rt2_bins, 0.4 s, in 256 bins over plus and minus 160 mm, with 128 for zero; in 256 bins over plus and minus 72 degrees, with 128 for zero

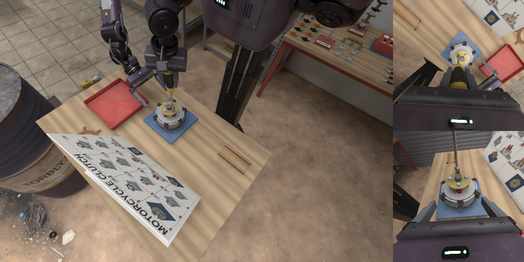R 337 -178 936, 1 84 -54, 100 -1 0, 110. L 343 -67 1101, -1 -1 -100, 60 -80 0, 29. Base. Camera 611 255 1539, -38 -28 -88, -65 76 4

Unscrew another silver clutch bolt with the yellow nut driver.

0 128 128 128 128 128 128 0 128 129 128 128 128 212 254 128 128 128
